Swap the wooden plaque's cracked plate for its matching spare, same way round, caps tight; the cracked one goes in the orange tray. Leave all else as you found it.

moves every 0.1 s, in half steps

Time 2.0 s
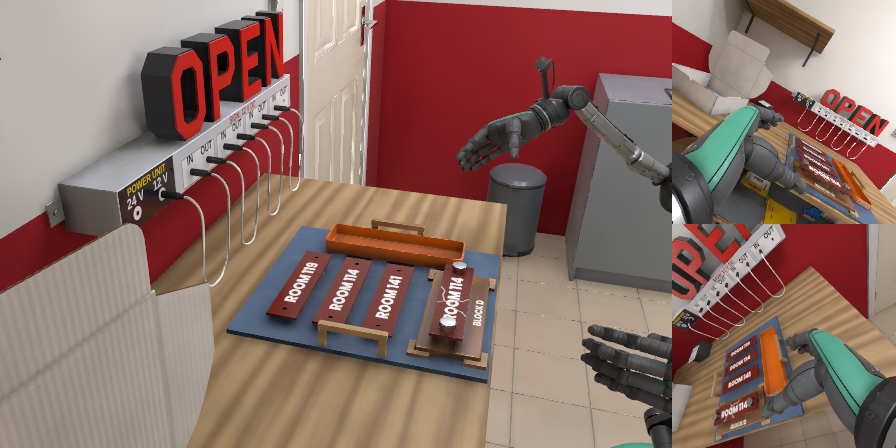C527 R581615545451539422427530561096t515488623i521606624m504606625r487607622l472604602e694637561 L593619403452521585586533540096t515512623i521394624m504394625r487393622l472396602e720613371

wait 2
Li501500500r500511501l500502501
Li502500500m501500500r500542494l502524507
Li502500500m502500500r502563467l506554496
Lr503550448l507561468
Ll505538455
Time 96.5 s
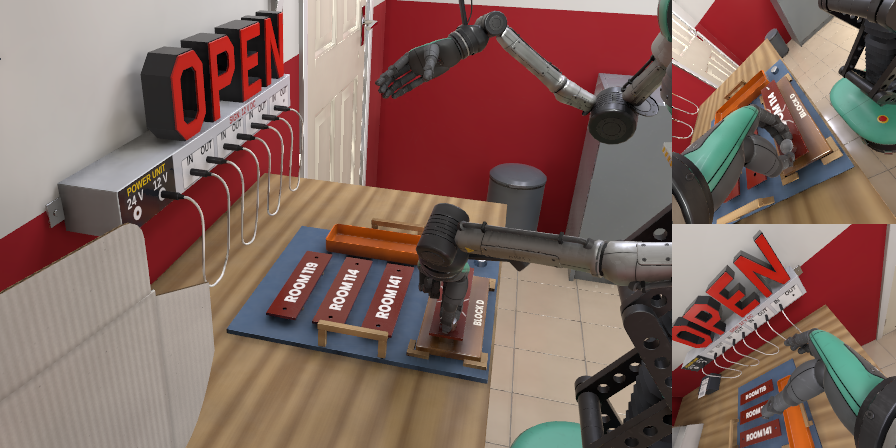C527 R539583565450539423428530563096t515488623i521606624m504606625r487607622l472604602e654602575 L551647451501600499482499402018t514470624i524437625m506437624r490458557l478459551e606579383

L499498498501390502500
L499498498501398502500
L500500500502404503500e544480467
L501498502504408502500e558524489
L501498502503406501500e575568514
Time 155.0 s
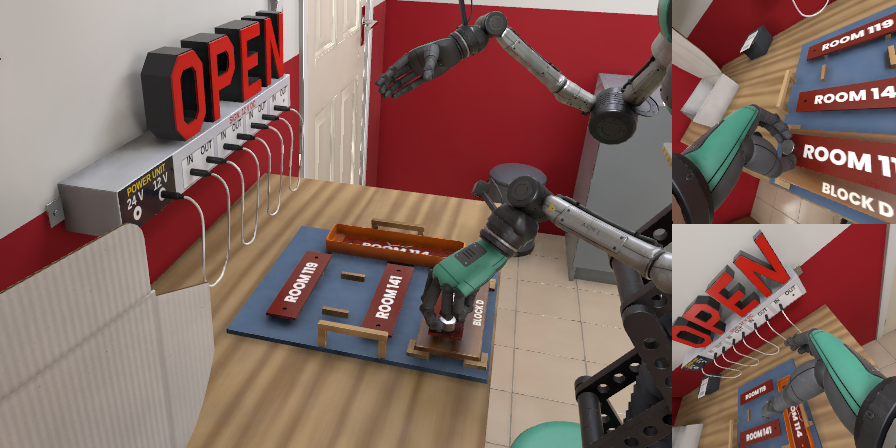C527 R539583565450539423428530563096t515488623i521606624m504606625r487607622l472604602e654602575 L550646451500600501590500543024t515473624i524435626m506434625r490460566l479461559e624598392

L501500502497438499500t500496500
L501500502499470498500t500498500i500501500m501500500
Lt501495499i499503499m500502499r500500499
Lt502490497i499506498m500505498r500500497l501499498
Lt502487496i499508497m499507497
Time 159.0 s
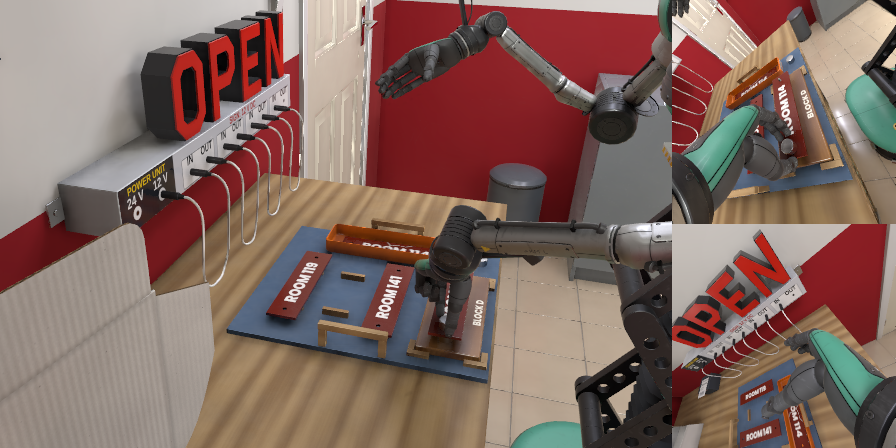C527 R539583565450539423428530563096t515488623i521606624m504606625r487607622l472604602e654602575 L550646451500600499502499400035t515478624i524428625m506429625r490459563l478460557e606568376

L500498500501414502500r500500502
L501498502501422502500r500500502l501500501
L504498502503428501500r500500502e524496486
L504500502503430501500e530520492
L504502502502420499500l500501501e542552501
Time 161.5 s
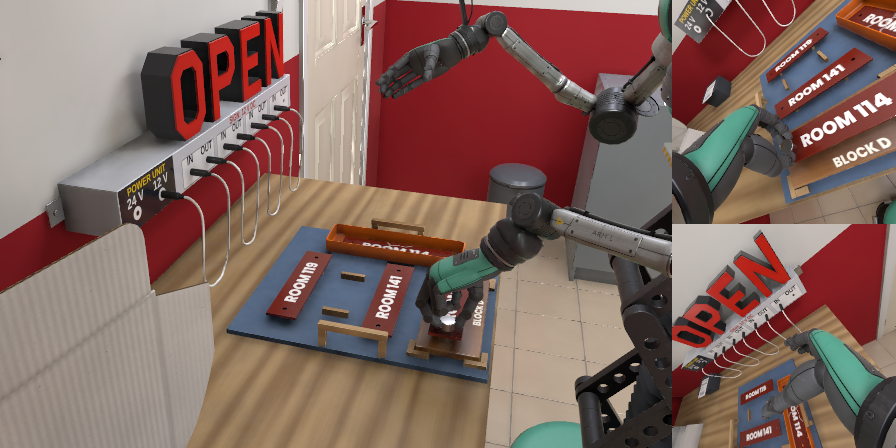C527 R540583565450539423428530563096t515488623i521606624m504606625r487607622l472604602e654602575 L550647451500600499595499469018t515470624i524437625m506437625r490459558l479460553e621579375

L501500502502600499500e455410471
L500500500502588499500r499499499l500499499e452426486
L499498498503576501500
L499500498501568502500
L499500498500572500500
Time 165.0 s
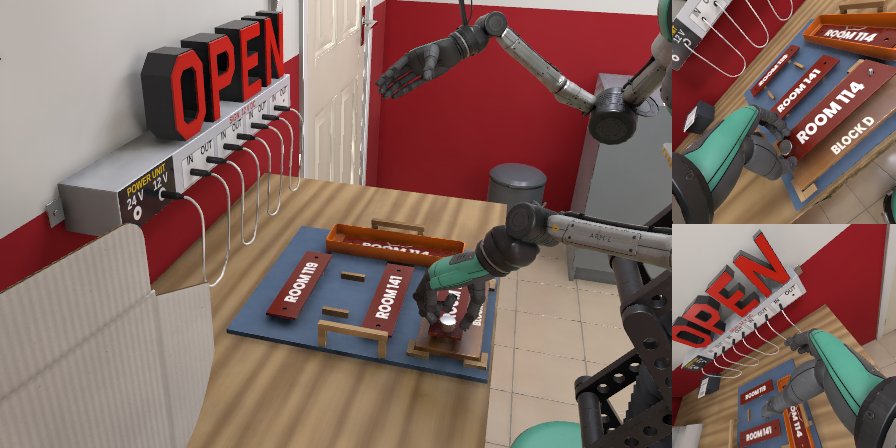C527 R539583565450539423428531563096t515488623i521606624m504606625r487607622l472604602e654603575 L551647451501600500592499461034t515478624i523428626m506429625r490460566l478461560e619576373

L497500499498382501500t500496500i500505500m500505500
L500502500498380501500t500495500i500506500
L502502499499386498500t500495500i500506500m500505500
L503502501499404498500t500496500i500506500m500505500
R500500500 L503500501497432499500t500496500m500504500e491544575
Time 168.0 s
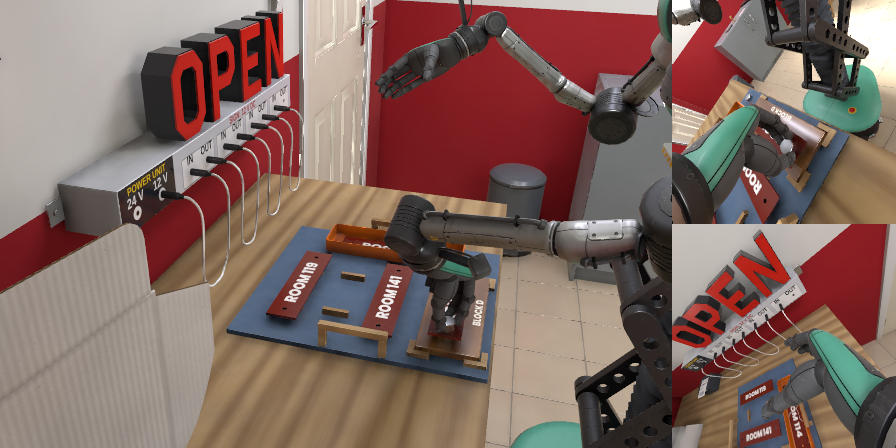C527 R539583565450539423428530563096t515488623i521606624m504606625r487607622l472604602e654603575 L550647451499600501422500437018t515470624i524438625m505437625r490457556l478458551e593576392

L503498505497608499500e449496572
L505498504497588499500t498489497
L504498502497556499500t499495498i500503499m500502499
Lt499500500i500499500m500499500
L502498503497486499500t500501500
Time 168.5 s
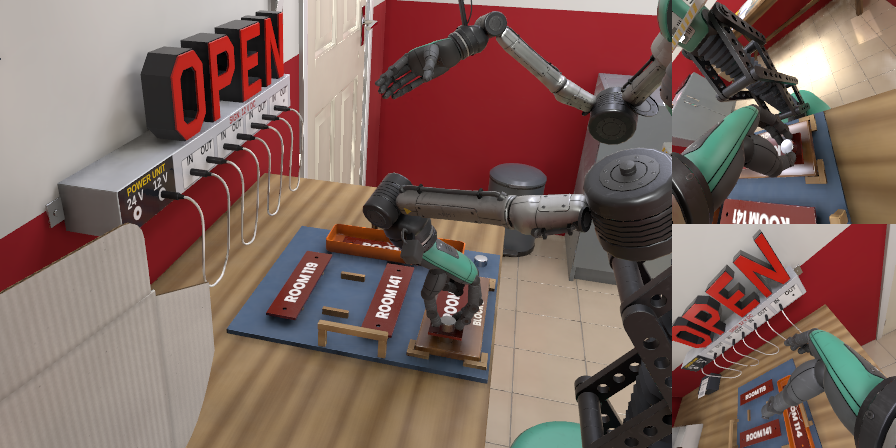C527 R539583565450539423428530563096t515488623i521606624m504606625r487607622l472604602e654602575 L550647451500600501400500495019t516471624i524437625m505437625r490457556l478458551e586575403

L501498502499454498500t500501500i500498500m500498500
L502500499500422500500t500502500i500498500m500497500
L501500497500398500500t500503500i500496500m500495500e540496435
L501498497500386500500t500506500i500494500m500494500r500502503l501502503
L501498497502382499500t500504500r500501503l500501503
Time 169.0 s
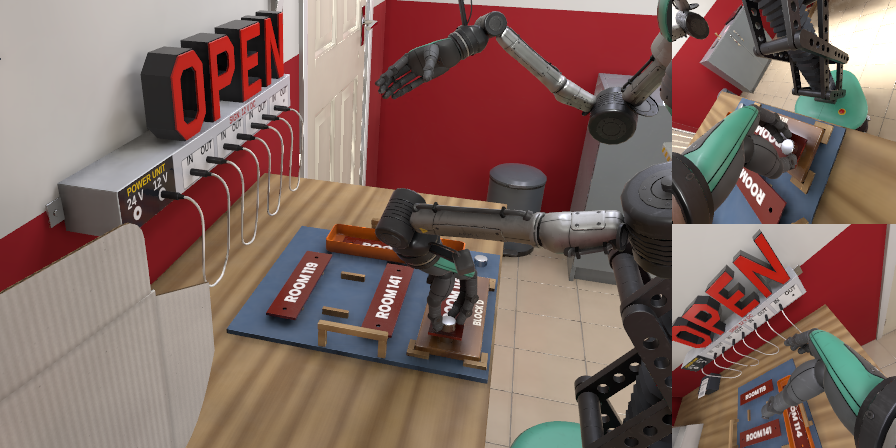C527 R539583565450539423428531563096t515488623i521606624m504606625r487607622l472604602e654602575 L550647451500600499426500432029t516476624i524432625m506432625r490457557l478458552e593575392

L501498497503382501500m501497501r500502506l500501504
L499498498501382502500r500501504l500501502e561458422
L500496500501390502500l501502504
L502498499503404501500r500500502
L502500499503414501500r500500502l501501503
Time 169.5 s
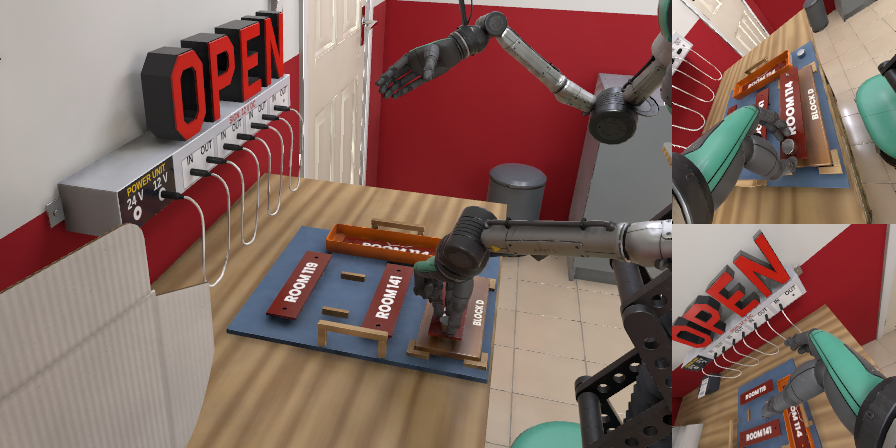C527 R539583565450539423428530563096t515488623i521606624m504606625r487607622l472604602e654602575 L550646451501600499514499401034t515478624i524429625m506428626r490459563l479461557e607566375

L501500502503420501500r500500502
L502498503503426501500r500500502l500500502e525492483
L504498502503428501500e532518491
L504500502500422500500e541546499
L501500502500412500500e548572511
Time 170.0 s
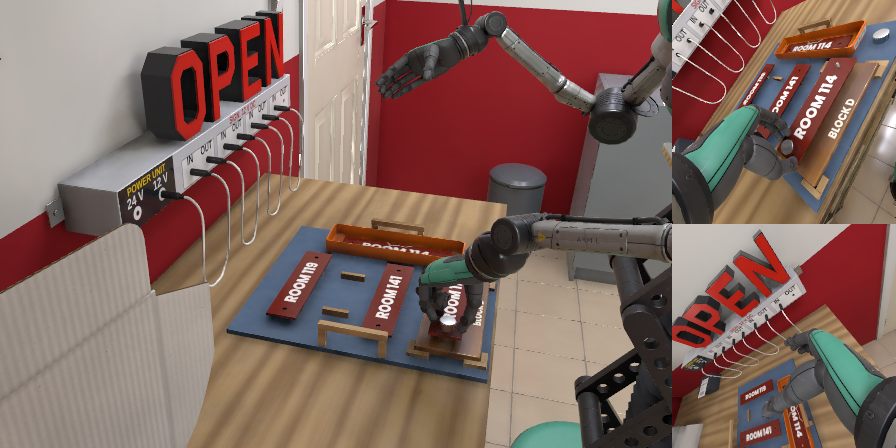C527 R539583565450539423428531563096t515488623i521606624m504606625r487607622l472604602e654602575 L551647451501600500573499431034t515478624i524429625m507429626r490459565l478461560e615567371

L497500499500400500500r500501501
L498502497500390500500
L497500499498384501500t500496500i500503500m500505500
L500502500497380499500t500495500i500504500m500506500
L501500502497386499500i500504500m500506500
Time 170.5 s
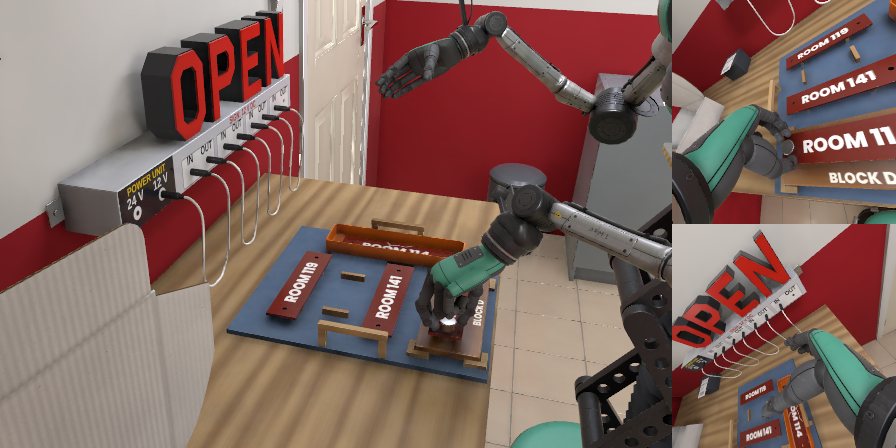C527 R539583565450539423428530563096t515488623i521606624m504606625r487607622l472604602e654602575 L550647451500600501598500519028t516475624i524431625m507432626r490460566l478461560e624592385

L501500502497404499500t499496500i500505500m500505500e494574601
L501502502497428499500t499496500i500504500
L503502501499460498500t500499500i500504500
L503502501499486498500t501496499i499501500m500503499r500500499l500500499
Lt502491498i499502499m499506498r500500497l501500498
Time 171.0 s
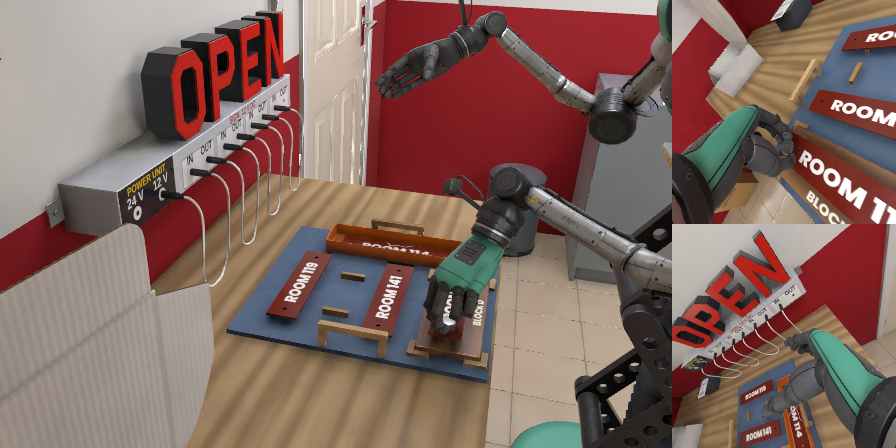C527 R539583565450539423428530563096t515488623i521606624m504606625r487607622l472604602e654602575 L550647451500600501575500567021t515472624i524437625m507436626r490460566l478461560e623603401

Lt501490497i499503498m499506497l501499497
L501500502499508498500i499505499m500507498r500500497
L500500500500532500500t501491498r500500497l501500497
L500498500500562500500r500500497l501500498
L500498500500590500500i500504499r500500497l500500498e502432404
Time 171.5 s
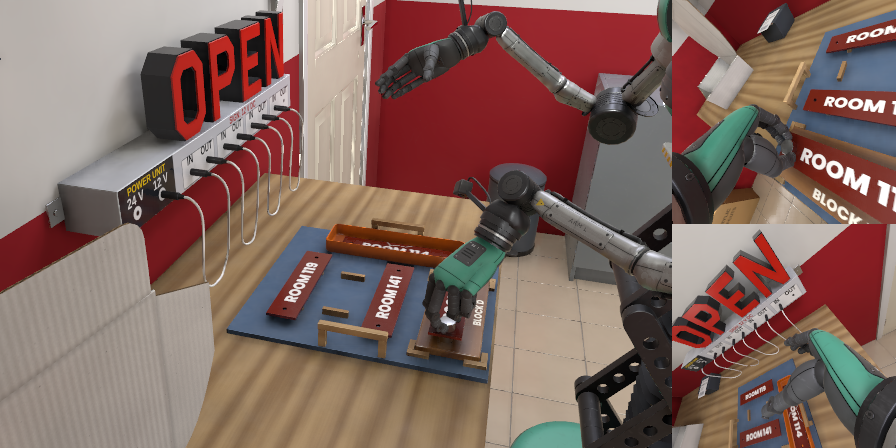C527 R539583565450539423428531563096t515488623i521606624m504606625r487607622l472604602e654602575 L550647451500600500587500549018t516471624i523437625m506438626r490460561l479461555e624600394

L500500500500608500500t499491498r500500497l500500498
L502500499500616500500
L503500501502616499500t499489497m499506497r500499497l500499498
L503500501502610499500t499488497i499505499m499507497l500499498
L501500502502602499500i499505498m500508496e453406467
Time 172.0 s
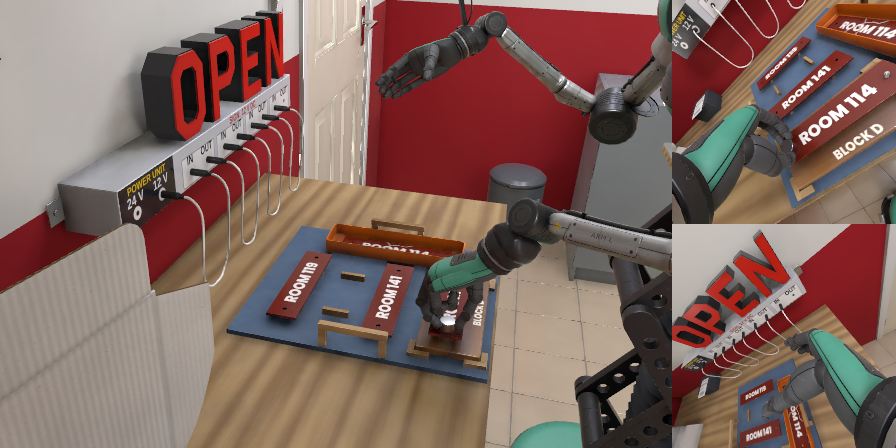C527 R539583565450539423428530563096t515488623i521606624m504606625r487607622l472604602e654602575 L551647451500600499589499455018t515470624i524437625m506437626r490460557l479460552e619575373

L500498500503590501500t500488496i499506498r500499499l500499499e448422486
L499498498503578501500i499505498
L498498497500570500500t501487496r499498499l500499499e471476506
L499500498500570500500t500487497
L499500498500576500500
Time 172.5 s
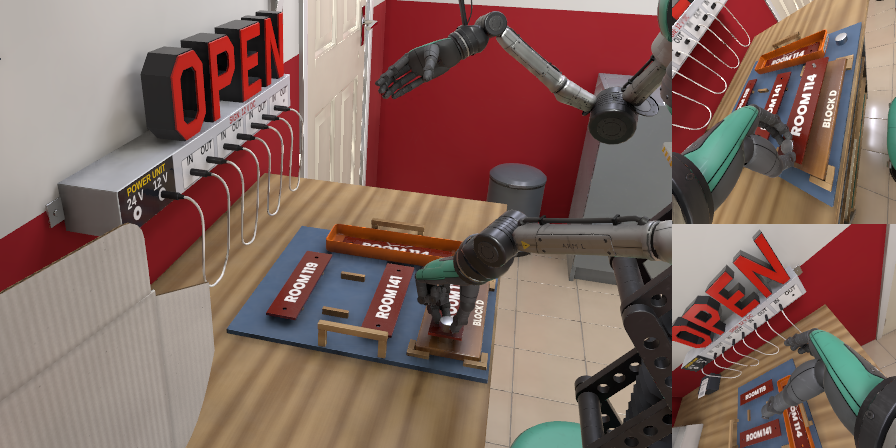C527 R539583565449539423428530563096t515488623i521606624m504606625r487607622l472604602e654602575 L550647451500600499539499408018t516470624i524437625m507438625r490458556l478458551e610564373

L501500502500584500500
L501500502499594498500
L501500502499608498500
L502500503499616498500t498487496r500499500
L502500503499620498500
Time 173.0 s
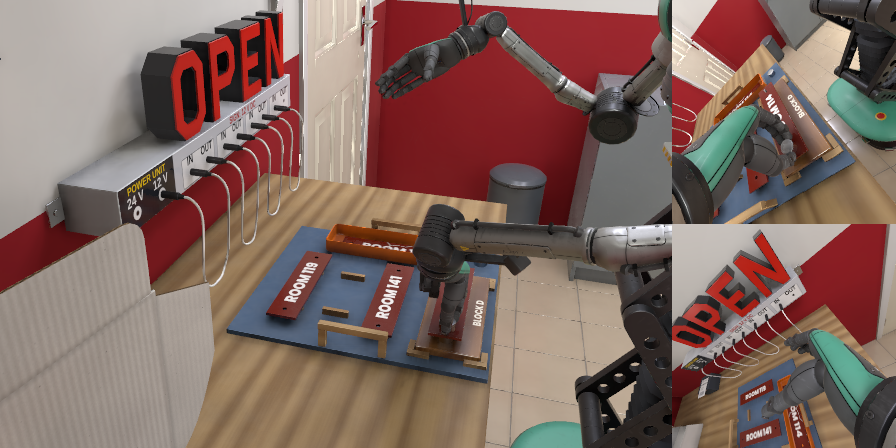C527 R539583565450539423428530563096t515488623i521606624m504606625r487607622l472604602e654602575 L550647451499600500456500410018t516470624i524438625m507438625r490457556l478458551e600574384

L502500503499620498500e434520585
L502500503497620499500e435502582
L502498503497608499500
L502498503497590499500t498487496i500504499m499507498
L502500503497558499500t499494499i500502500m500503499
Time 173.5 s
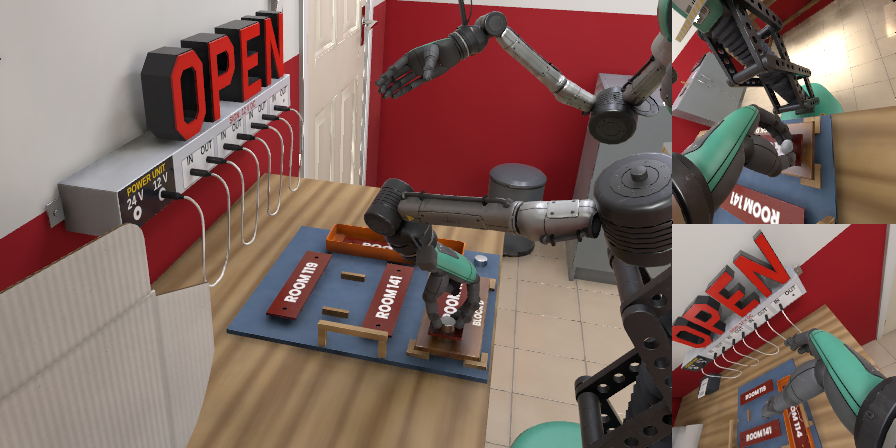C527 R539583565450539423428531563096t515488623i521606624m504606625r487607622l472604602e654602575 L550647451500600501401500483018t516471624i524438625m506438625r490457556l478458551e587575402

L502498503497526499500t500501500i499500500m501500500
L501498502497490499500i499499500m500499500
L503500501498458501500t499501500i500498500m500498500
L502500499500426500500t499502500i500498500m500498500
L502500499500402500500t500503500i500497500m500497500e539496436
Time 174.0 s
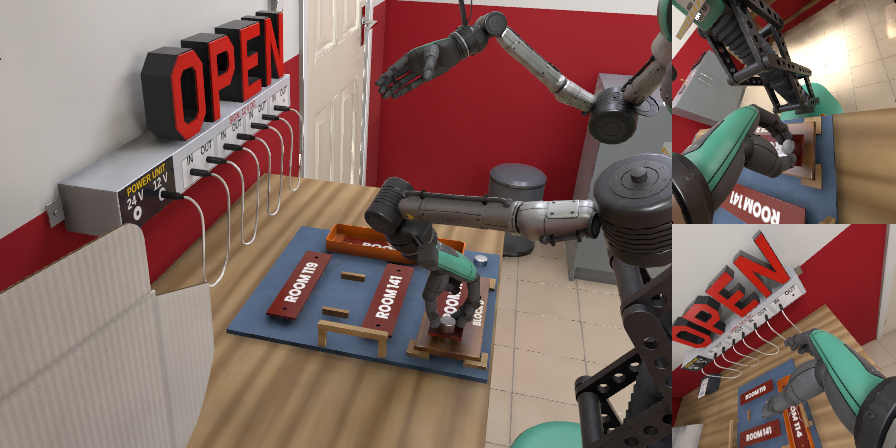C527 R539583565450539423428531563096t515488623i521606624m504606625r487607622l472604602e654602575 L550647451500600500405500468023t515474625i524435625m507436625r490457556l478458551e588576399

L501500497502386499500t500506500i500495500m500493500r500500503l500501501
L499498498503380501500t500504500i500495500r500502506l501502505
L498498497501380502500t500502500i500496500r500501504l500501504
L499498498501382502500r500502505l500501503e561458422
L502498499503390501500l500500502
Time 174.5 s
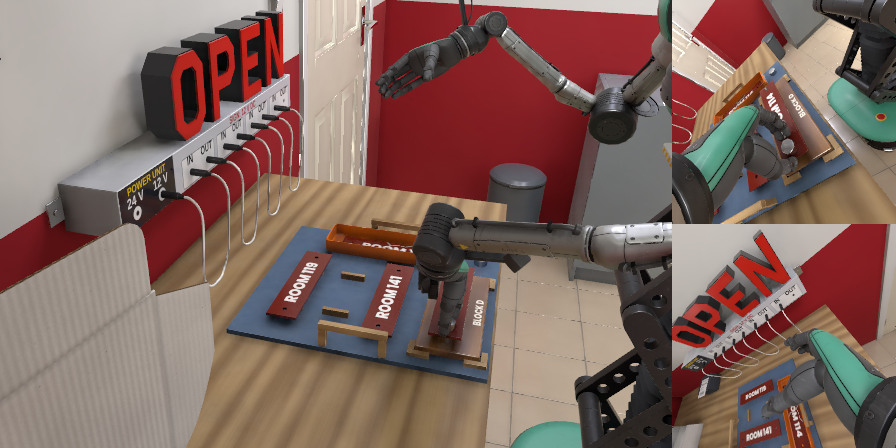C527 R539583565450539423428530563096t515488623i521606624m504606625r487607622l472604602e654602575 L550647451500600499478499403034t515478625i524429625m507429625r490458562l478460555e603571380

L502498499503402501500r500502503
L502498499503412501500r500500502l501500502
L501498502503420501500r500500502
L504498502503426501500l500500502e525492483
L502498503502430499500l500500502e530518492
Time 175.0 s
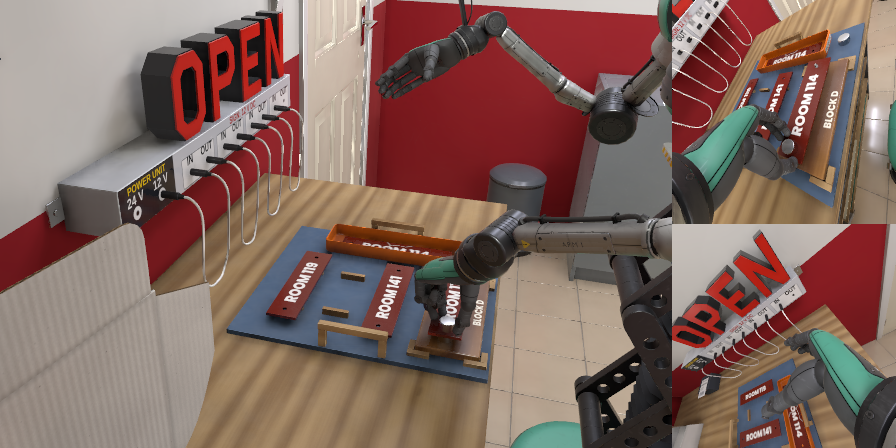C527 R539583565450539423428530563096t515488623i521606624m504606625r487607622l472604602e654602575 L550647451500600500552500414034t515478625i524429625m507429625r490460566l478460558e611563372

L502500503500424500500e538544498
L501500502500412500500e547568509
L500502500500400500500
L496500498498390501500
L497500499498384501500t500496500i500502500m500504500
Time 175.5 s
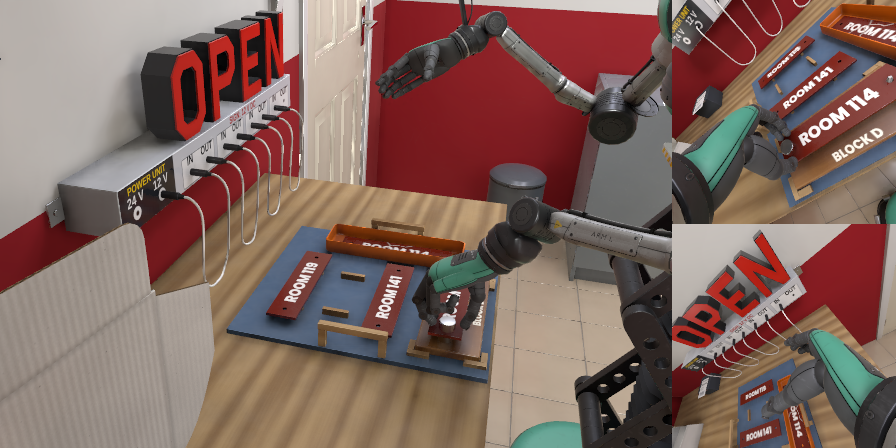C527 R539583565450539423428530563096t515488623i521606624m504606625r487607622l472604602e654602575 L550647451501600500597499476034t515478625i523429625m507429625r490460566l478460559e621580376

L499502498498382501500t500494500i500508500m500506500
L500502500498386501500t500494500i500504500
L502502503497402499500t500495500i500504500m500506500
L502500503499424498500t500499500i500499500m500501500
L502500503499458498500t500495499i500502500m499502499r500500499e489524548
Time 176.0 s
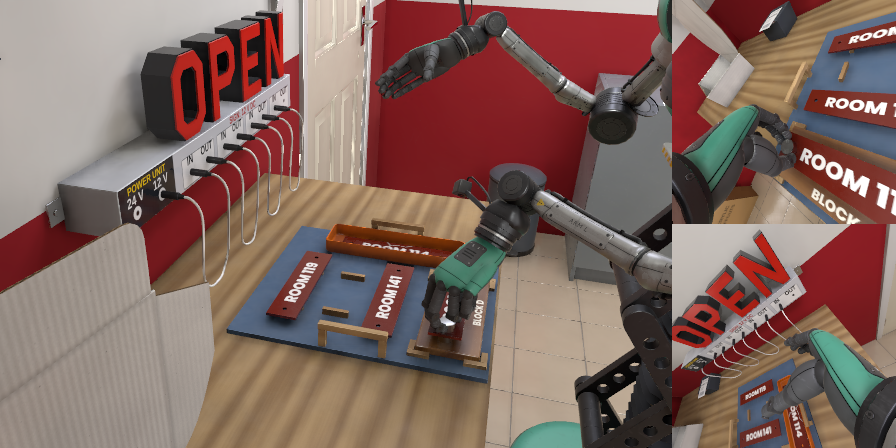C527 R539583565450539423428530563096t515488623i521606624m504606625r487607622l472604602e654602575 L550647451499600501579500561022t515472625i524435625m507436626r490460566l478460559e624602399

Lt501490497i500504499m499504498r500500497l501500498
L502502499497498499500t501489497i499505499m500505498
Lt501495498i500502499m500503498r500500497l501500497
Lt500494498i499502499m500504498r500500497
L500500500499506498500t500492498i499503499m500505498l500500498
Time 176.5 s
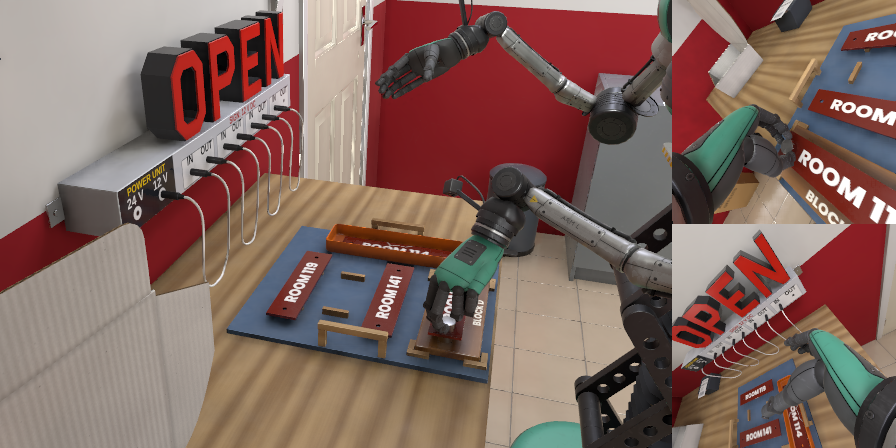C527 R539583565450539423428530563096t515488623i521606624m504606625r487607622l472604602e654602575 L550647451499600500575500566019t515470624i524436625m506436625r490460562l479460556e623603401

L500500500499530498500t500493499m500504499r500500497l500500498
L499498498500558500500l500499498
L501498497502588499500t500493498m500504499r500499497l500499498
L501500497502608499500t500491497i500504499m500505498l500499498e497408393
L500500500500616500500t499489497r500499498l500499498
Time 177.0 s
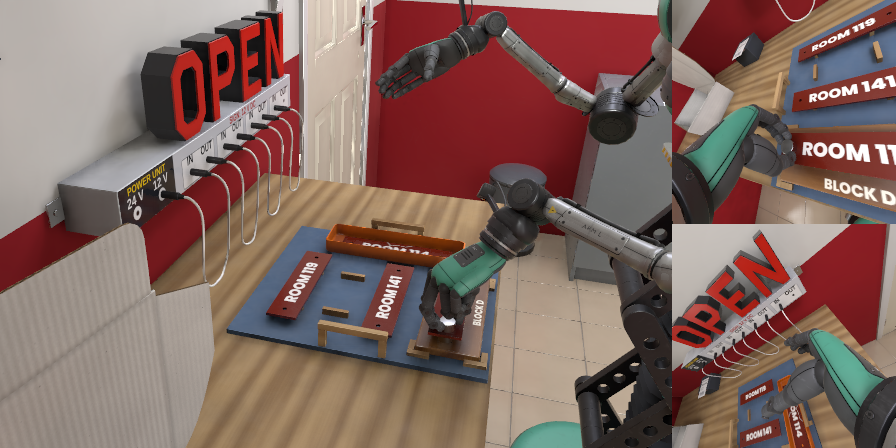C527 R540583565450539423428530563096t515488623i521606624m504606625r487607622l472604602e654602575 L550647451501600500599499516019t516470624i523436625m506437625r490459558l478459553e624592385

L500500500501618502500t499488497i500505499m500506498r500499498l500499498
L500500500502612499500
L500498500502604499500r500499499e455404464
L500498500503590501500r499498499e450420483
L499498498503578501500e458442495
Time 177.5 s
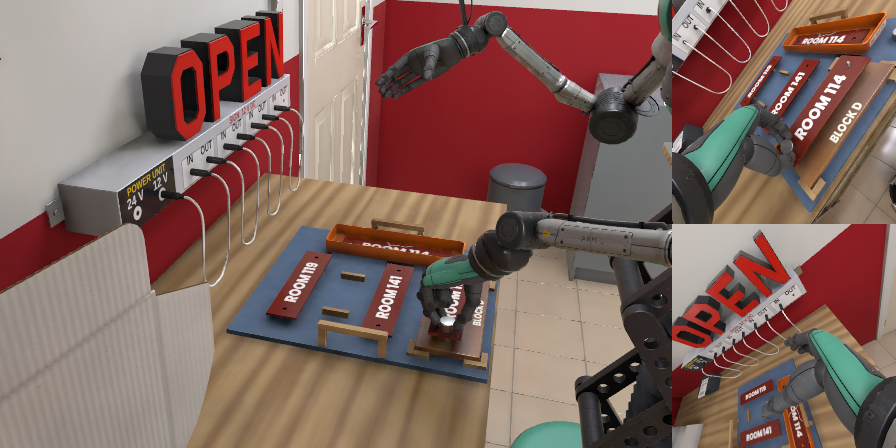C527 R539583565450539423428530563096t515488623i521606624m504606625r487607622l472604602e654602575 L551647451500600499571499429018t515470624i524437625m507436625r490458556l478458551e614567372

L496500498500570500500
L497500499500570500500
L499500498500576500500
L500500500500584500500
L498500501500594500500
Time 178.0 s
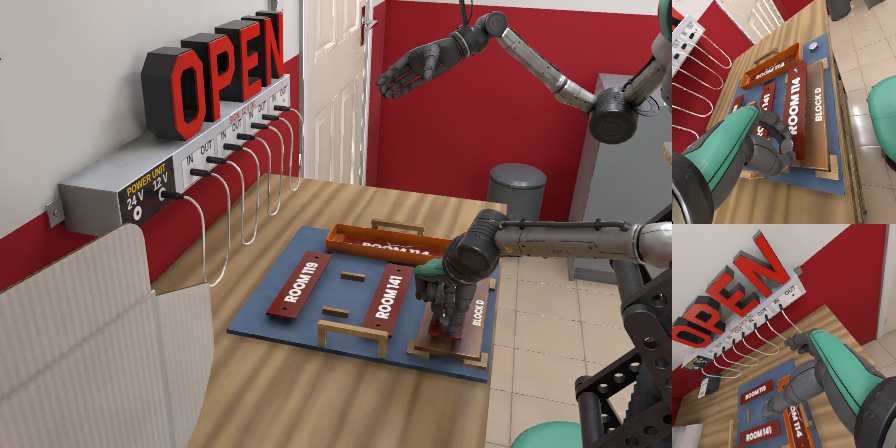C527 R540583565449539423428530563096t515488623i521606624m504606625r487607622l472604602e654602575 L550647451499600499513499401018t516469624i524436625m507436625r490457556l478458551e608567375

L501500502501606497500
L502500503499616498500
L502500503499620498500e434532581
L502500503497620499500
L504500502496620498500e436506584
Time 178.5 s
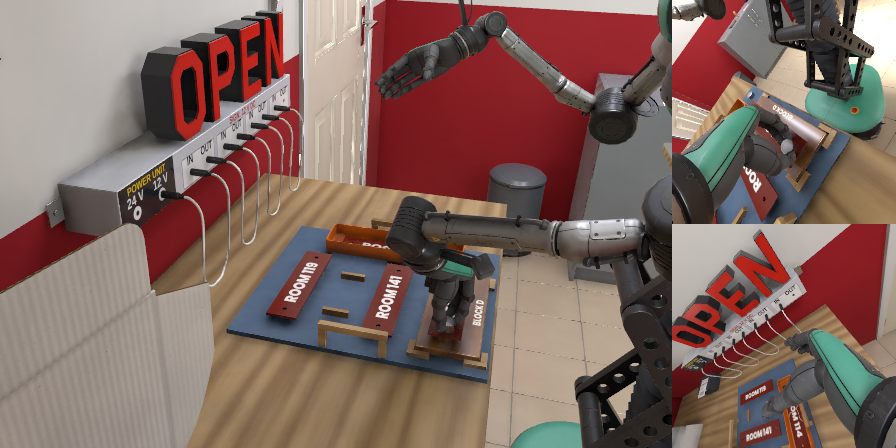C527 R539583565450539423428531563096t515488623i521606624m504606625r487607622l472604602e654603575 L550647451499600501425500434018t516470624i524437625m507437625r490457556l478458551e594576391

L504500502496610498500
L504500502497592499500
L504500502497562499500t499494498i499502499m500502499
L503500501497530499500t499500500i500501500m500499500
L503500501497496499500t499501500i500499500
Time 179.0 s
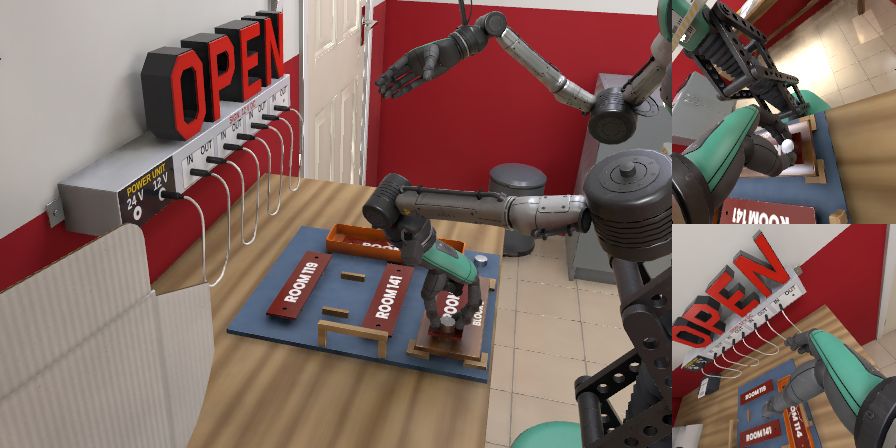C527 R539583565450539423428530563096t515488623i521606624m504606625r487607622l472604602e654602575 L550647451500600501400500494019t516471624i524436625m507437625r490457556l478458551e586576404

L503500501497464499500t499501500i500498500m500498500
L502500499500434500500t500501500i500498500m500497500e520498463
L502500499502410499500t500502500i500497500m500496500
L501498497500396500500t500505499i500495500m500494500r500502504l501502502
L501498497500392500500r500501504l501502503
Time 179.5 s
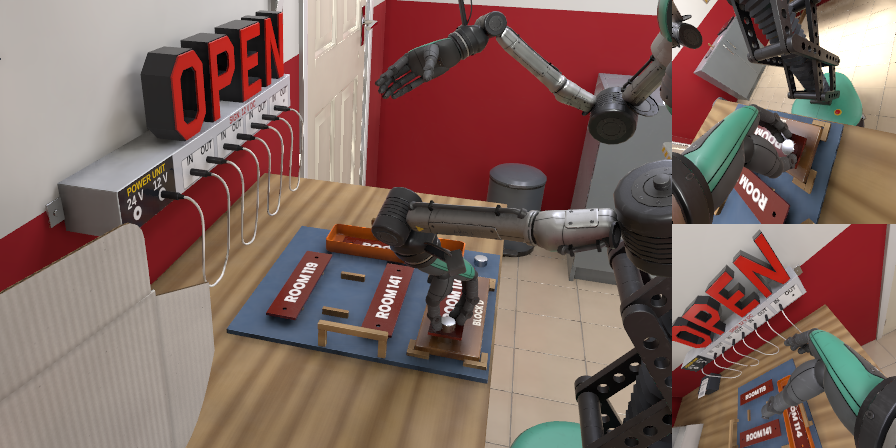C527 R539583565450539423428531563096t515488623i521606624m504606625r487607622l472604602e654602575 L550647451500600500420500440028t516475624i524432625m507432625r490458556l478459551e592575394

L501498497503390501500t499503500i500497500r500502507l501502506
L500498500503390501500m500498500e558466424
L500498500503392501500t500495500i500503500m500504500r500501506l500501505
L500500500503396501500t500495500i500505500l500500503
L502500499503404501500t500495500i500503500
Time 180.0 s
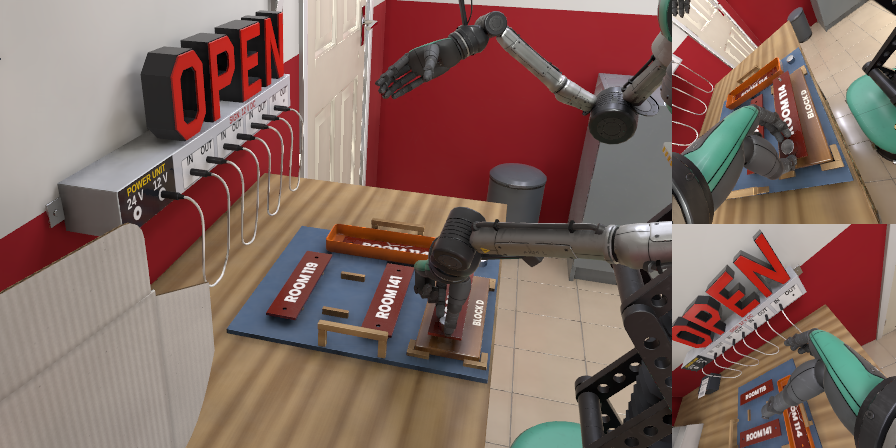C527 R539583565450539423428530563096t515488623i521606624m504606625r487607622l472604602e654602575 L550647451500600499502499400027t515474624i524432625m507432625r490460566l478461559e606568377

L502500499501420502500t500496500i500504500m500504500
L501498502501440502500t500497500i500503500m500504500
L502498503503468501500t500497500i500504500m500504500
L501498502i499500500m499500500
Lt501492498i499502499m500502499r500500498l501500498
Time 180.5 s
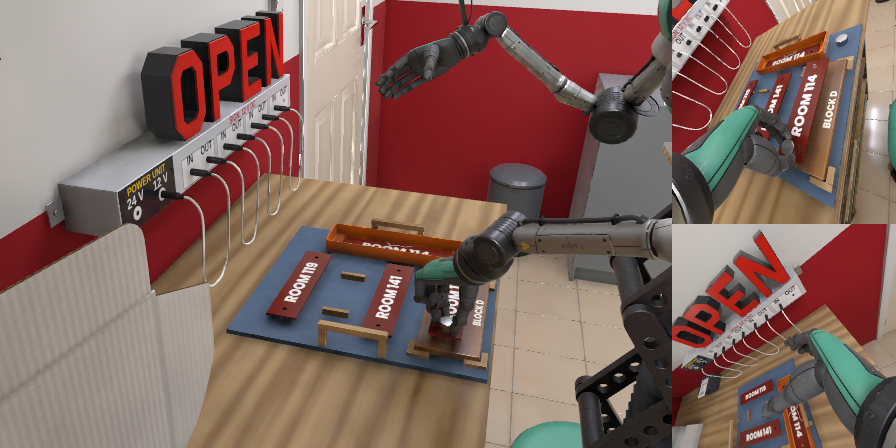C527 R539583565450539423428530563096t515488623i521606624m504606625r487607622l472604602e654602575 L550647451500600500545500411021t515472625i524436625m506436625r490460566l478461560e610563372

Lt502486496i499504499m500504498r500500497
L500500500500504500500t502482494i499507498m500507497l501500497
L500498500500516500500t502480493i499509497m499508496r500500497
L499498503498530501500t503479493i499511497m499510496r500500497l501500497
L499498503498546501500r500500497
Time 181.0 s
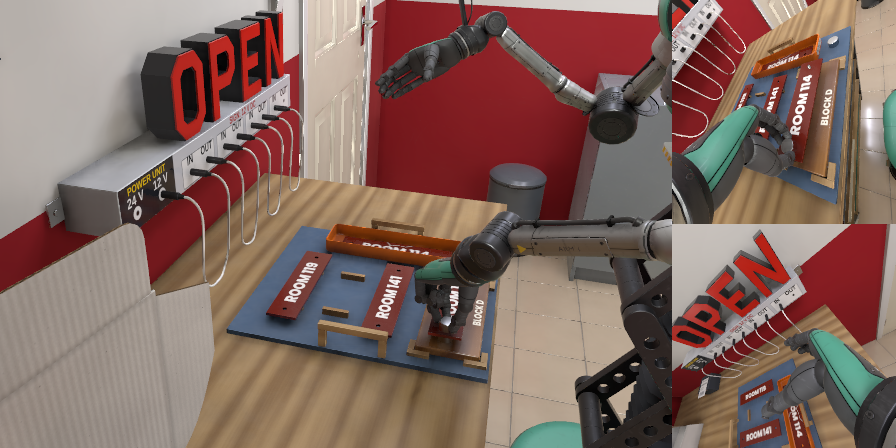C527 R539583565450539423428530563096t515488623i521606624m504606625r487607622l472604602e654602575 L550647451500600500535500406017t516469624i523436625m506437624r490460562l479461556e609564373

L499498503500558500500t501480493m500509497r500500497l500500498
L501500502499564498500r500499497l500500498
L501500502499560498500l500499498
L501500502500548500500
L501500502500532500500t498479492m500507497r500499498l500499499
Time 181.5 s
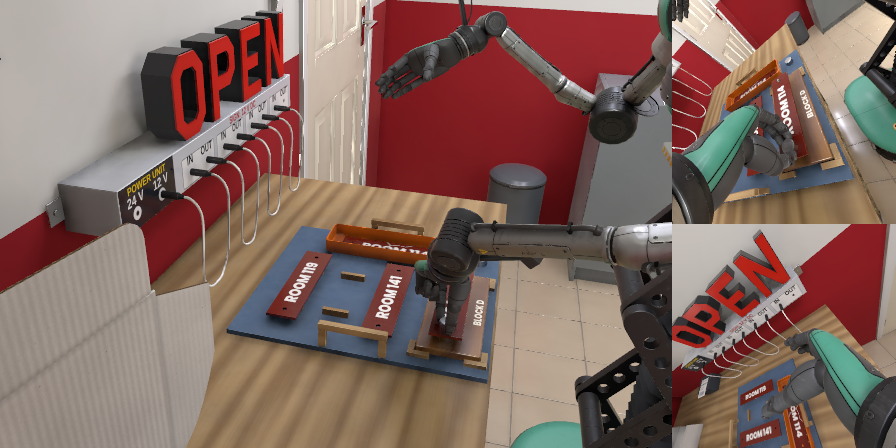C527 R539583565450539423428530563096t515488623i521606624m504606625r487607622l472604602e654602575 L550647451500600500487500401016t518469624i524436625m505439624r490459558l479460553e604569378

L503500501500516500500
hold
Lt496480493r500499499l500499499
hold
Lt497488496i499506498m500504498
Lt500498500i500501500m500501500r500501500l500501501
L501500502498502501500t500501500i500499500m500499500
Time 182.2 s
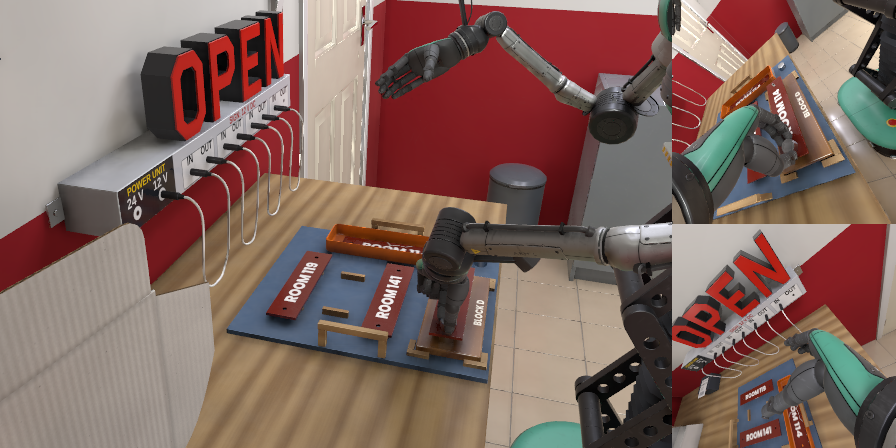C527 R539583565450539423428530563096t515488623i521606624m504606625r487607622l472604602e654602575 L550647451500600501480501402017t519470624i524436625m505439624r490458556l478459551e603570380

Lt500501500i500498500m500498500
L500500500t499501500i500498500m500497500
Lt499501500i500497500m500497500
Lt498507499i500493500m500492500r500501502l501500502
Lt497509500m501492501r500501506l501500503
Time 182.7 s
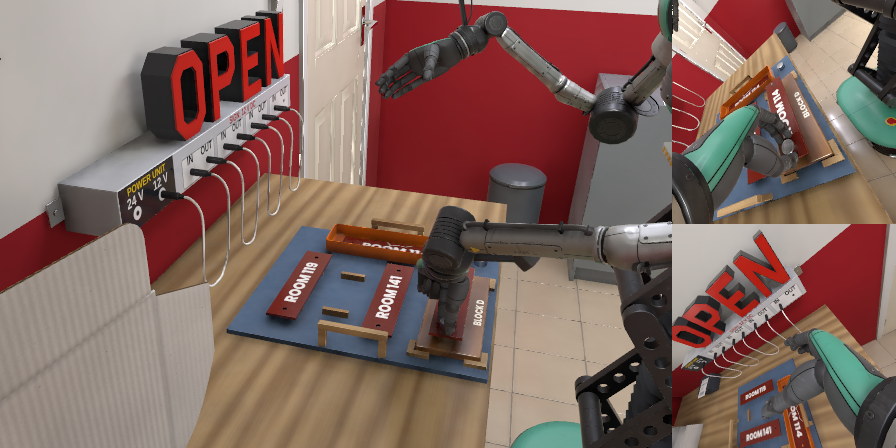C527 R539583565450539423428530563096t515488623i521606624m504606625r487607622l472604602e654602575 L550647451500600500479500402026t518474624i524432625m505434624r490459557l478460552e603570380

Lt497506500l501501503
L500496500l501502503
L502482503t499500500i500499500m500498500r500500502l501502503
L504466511500498500500m500499500r500500502
L514460531500496500500r500500502
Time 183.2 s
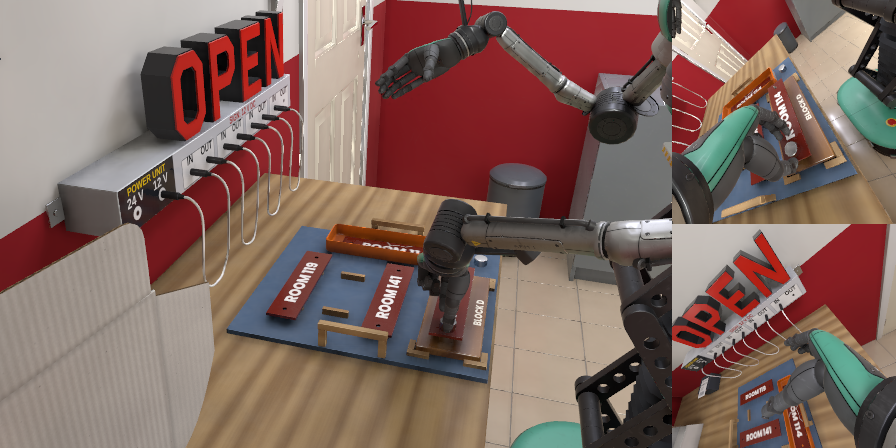C527 R539583565450539423428530563096t515488623i521606624m504606625r487607622l472604602e654602575 L551644452500600500480500402038t516480624i524427625m506427625r490460564l479462557e603569379

L524464553500492500500r500500502l500500501
L535480579500488500500l500499501e489502509
L542492596502486499500
L545500604502482499500l500499501
L546500605502480499500
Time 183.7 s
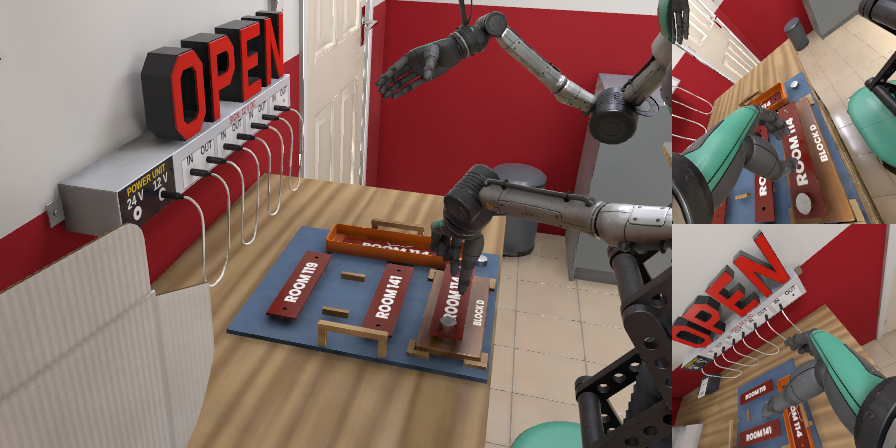C527 R539583565450539423428531563096t515488623i521606624m504606625r487607622l472604602e654602575 L559639472500600500490500400038t516480624i524427625m506427625r490460565l479461559e601571382

L546500605500480500500
L546500605500480500500
L545500601500480500500
L542502596502482499500
L540504588503484501500
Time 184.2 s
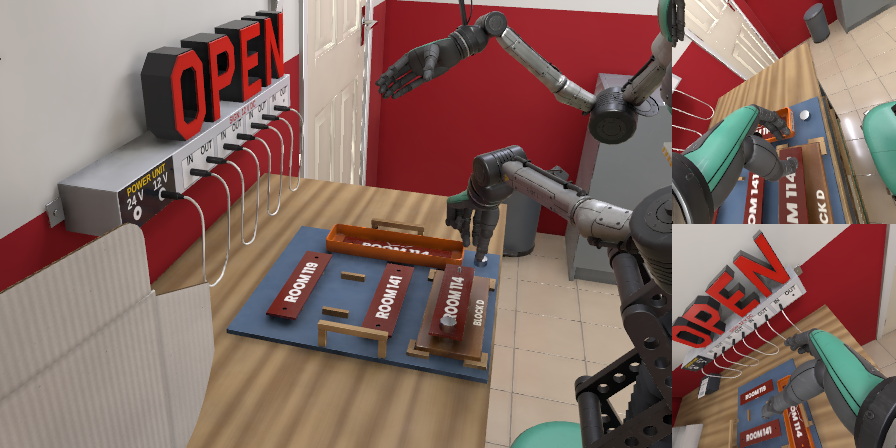C527 R539583565450539423428530563096t515488623i521606624m504606625r487607622l472604602e654602575 L570640498501600500508500400038t516480624i524427625m506427625r490460566l479461559e596582395

L534510577501488502500
L529518562500490500500
L522526550500492500500
L516530535
L511530523501498502500
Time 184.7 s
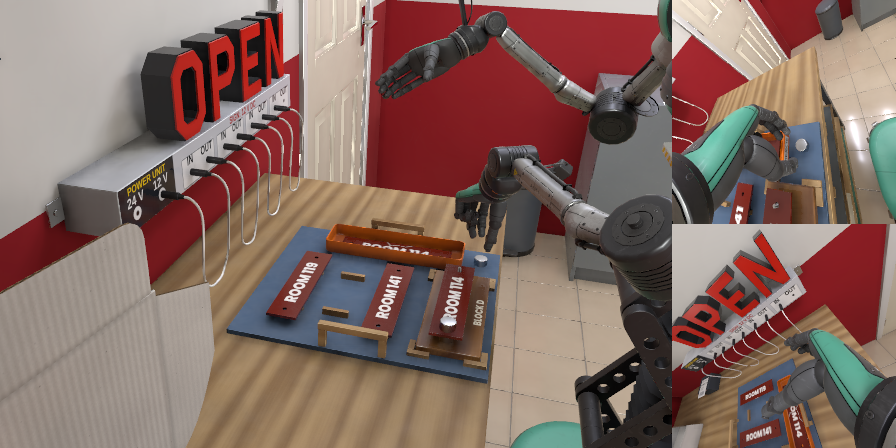C527 R539583565450539423428530563096t515488623i521606624m504606625r487607622l472604602e654602575 L577645513501600500516500401038t516480624i524427625m506427625r490460566l479461559e596591407

L505524513
L505516509
L502508503
hold
hold
